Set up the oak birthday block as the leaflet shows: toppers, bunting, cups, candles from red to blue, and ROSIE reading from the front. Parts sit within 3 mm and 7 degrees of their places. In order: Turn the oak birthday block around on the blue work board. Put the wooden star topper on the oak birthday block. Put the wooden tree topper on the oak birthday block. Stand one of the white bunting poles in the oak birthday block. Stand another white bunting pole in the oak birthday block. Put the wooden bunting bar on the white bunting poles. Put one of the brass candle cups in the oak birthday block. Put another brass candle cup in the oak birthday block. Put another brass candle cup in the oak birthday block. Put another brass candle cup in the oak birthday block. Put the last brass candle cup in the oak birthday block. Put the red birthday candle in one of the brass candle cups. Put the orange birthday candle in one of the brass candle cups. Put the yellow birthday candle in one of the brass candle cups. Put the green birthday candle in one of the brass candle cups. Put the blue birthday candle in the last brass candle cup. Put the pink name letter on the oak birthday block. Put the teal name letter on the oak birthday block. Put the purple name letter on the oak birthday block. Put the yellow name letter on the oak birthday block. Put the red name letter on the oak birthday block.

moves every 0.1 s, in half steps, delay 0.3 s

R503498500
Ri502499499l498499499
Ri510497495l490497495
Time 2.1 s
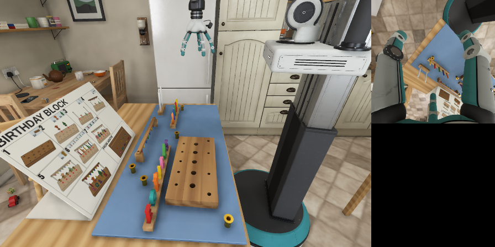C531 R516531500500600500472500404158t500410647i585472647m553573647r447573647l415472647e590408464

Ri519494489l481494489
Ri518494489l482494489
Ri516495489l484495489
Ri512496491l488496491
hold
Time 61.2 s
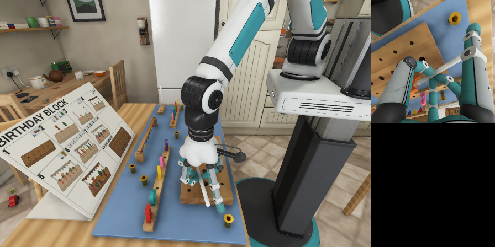C531 R508592336500600500401500489008t500488633i598468641m507510632r493510633l400468640e567463386

R503496503
R505486512m500497499r503497497l498499498
R509476526501498502500
R513470554501488504500
R516470583501474507500
R512474606503460510500
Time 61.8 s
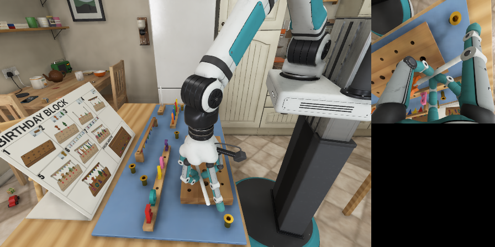C531 R508591337500600500401500489008t500488633i598468641m507510632r493510633l400468640e568462387

R504476621505448512500
R488480624507438515500
R472486624511432517500
R454492618514430517500
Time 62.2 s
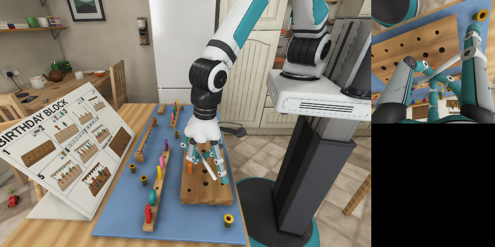C531 R511586353495600500404495471008t500488633i598468642m508509633r493510632l403468642e573452397

R437496609517430517500m498498498r501497498
R422504600518434516500
R414514591518440516500
R410528579517446514500
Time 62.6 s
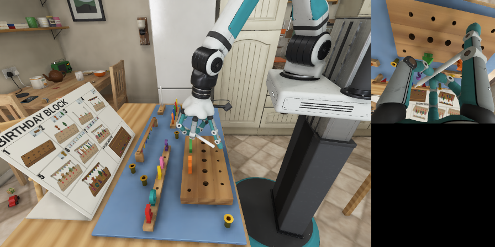C531 R504583380483598501431489428008t500488633i598468642m508509633r494510632l403468642e577445409

R414542565516454513500
R432556546513470510500
R456560525508482506500
R479552512504492505500
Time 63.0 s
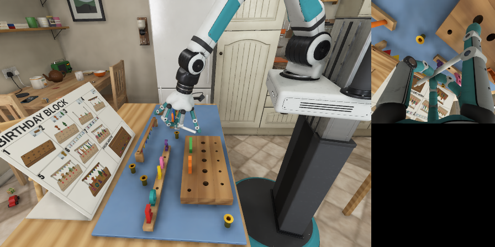C531 R486586399471596502472494404008t500488633i598468642m507509632r493510632l403468642e569449416

R495536504
R506518501
R508504501
R510498500
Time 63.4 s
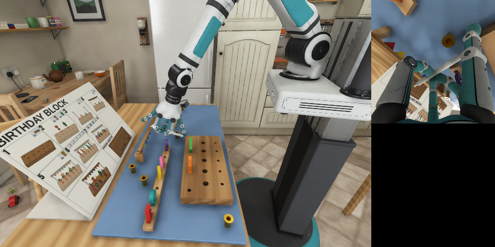C531 R475598406466594503488499401008t500488633i598468642m507509632r493510632l403468642e557458417

R510498500
R508496501
R506492501
R506488501
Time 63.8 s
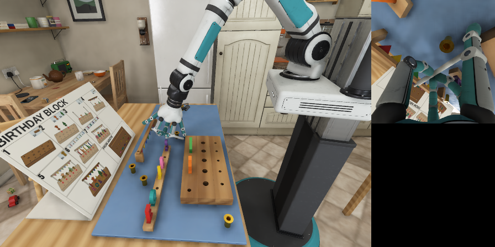C531 R476601406466594503488499401008t500488633i598468642m507509632r493510632l403468642e556459416

R507486499
R508482501
R511480501499500498500
R513480500
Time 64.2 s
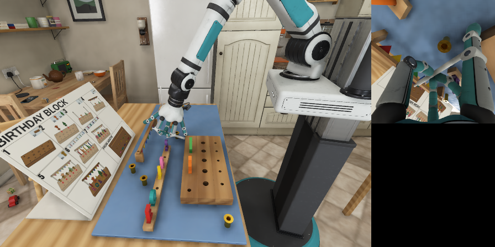C531 R477600406466594503488499401008t500488633i598468642m507509632r493510632l403468642e557458416

R513480500
R516480500502500499500
R516482500
R516484500
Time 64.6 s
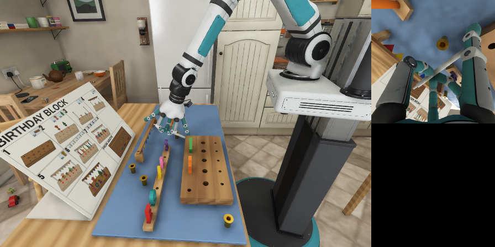C531 R479596406466594503488499401008t500488633i598468642m507510633r493510632l403468642e560456417

R516482500499500498500
R518482500
R518484500
R517486499
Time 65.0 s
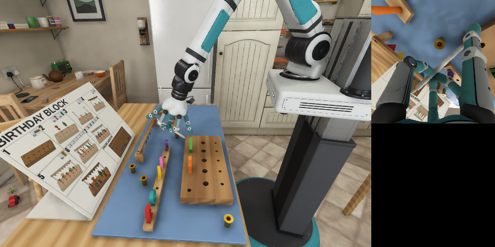C531 R481593406467594504488500401008t500488633i598468642m507510633r493510632l403468642e563453417

R517486499
R518486500499500498500
R521488501
R520488499
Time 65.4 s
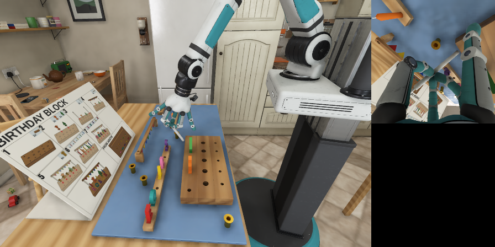C531 R485589405467594503488499401007t500489632i598468642m507508632r493510632l403468642e567450417

R520488499502500499500
R523490499
R523490499
R523492499499500498500
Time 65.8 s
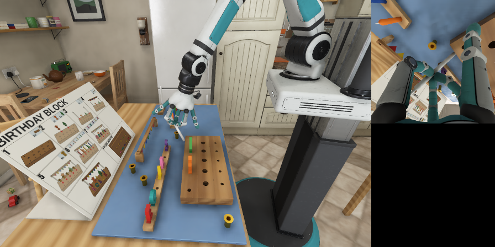C531 R489587405468595503488499401006t500489632i598468642m507508631r493510632l403468642e570448418

R520492499
R510488500
R501482502
R498476501
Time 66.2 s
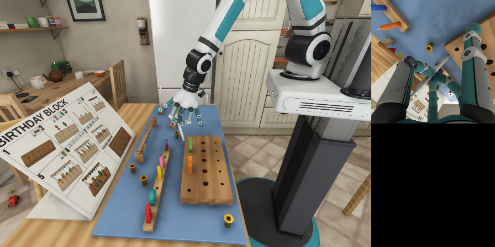C531 R493585405469595503488499401006t500489632i598468642m507508631r493510632l403468642e574445418

R498474501
R501482502
hold
hold
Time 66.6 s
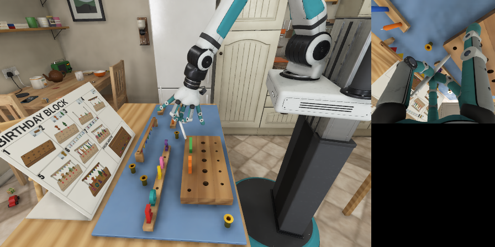C531 R494582404469595503488499401006t500489632i598468642m507508631r493510632l403468642e576444419

hold
R503480500
R503462497
R504454483501502502500
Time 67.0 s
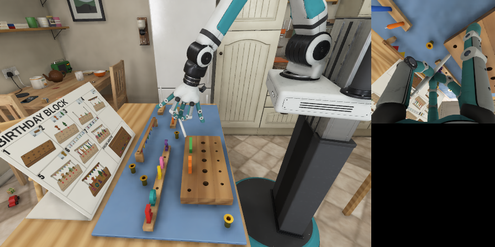C531 R494580404469595503488499401006t500489632i598468642m507508631r493510632l403468642e577443419

R505458465505506503500
R503464441508512504500
R501472422512516505500
R496478410515518506500
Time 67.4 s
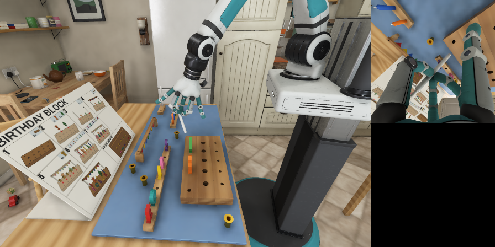C531 R494573402469595504487500401006t500489632i598468642m507508631r493510632l403468642e582441419

R495484403515520509500
R496492397516520510500
R498498396516520510500
R503504397515520511500
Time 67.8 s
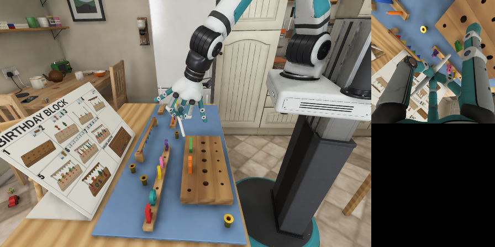C531 R493567384466592517474509404006t500489632i598468642m507508631r493510632l403468642e583442412

R510508396513518513500
R517514398512516511500
R524520403510514510500
R530528416508512509500
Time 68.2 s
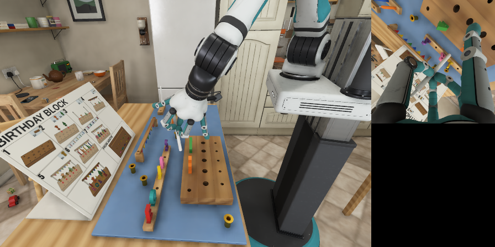C531 R493568362463587534459517410006t500489632i598468642m507508631r493510632l403468642e578450396

R531532431506508508500
R526534450504504505500
R519536469
R510530487
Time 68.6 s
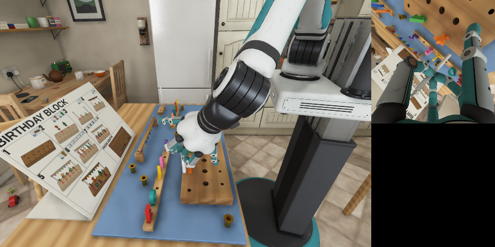C531 R498573342461581544449521417006t500489632i598468642m507508631r493510632l403468642e576461380

R503520497
R501510502
hold
hold
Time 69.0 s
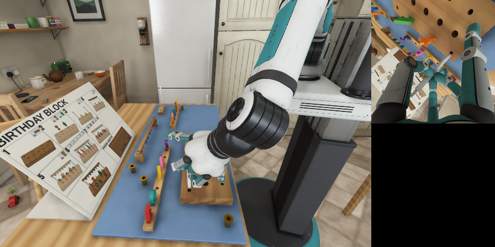C531 R501580335460580546448521418006t500489632i598468642m507508631r493510632l403468642e576468373

hold
R505502503
R507506505
R503506503m498499499r503498498
R500504503
